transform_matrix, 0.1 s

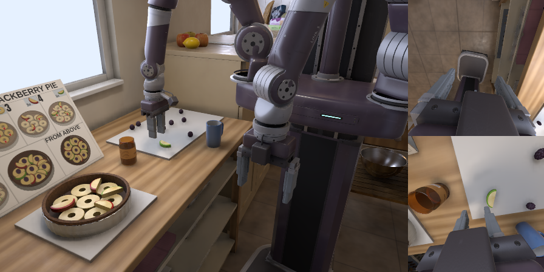R 186 -481 87, 1 0 -100, -99 -13 -1, 38. L 350 2 143, 0 0 -100, 0 -100 0, 94. Base. Camera 849 201 502, -74 -53 -42, -59 81 0
right matrix: 0.135 -0.991 0.006 0.186 -0.991 -0.135 0.001 -0.481 0.000 -0.006 -1.000 0.087; gripper: 0.038
left matrix: 1.000 0.000 -0.001 0.350 0.000 -1.000 0.000 0.002 -0.001 0.000 -1.000 0.143; gripper: 0.094
base: 0.000 0.000 0.000

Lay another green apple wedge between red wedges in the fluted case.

right matrix: -0.065 -0.998 -0.003 0.158 -0.998 0.065 0.004 -0.492 -0.004 0.003 -1.000 0.064
left matrix: 1.000 0.000 0.000 0.350 0.000 -1.000 -0.001 0.002 0.000 0.001 -1.000 0.143
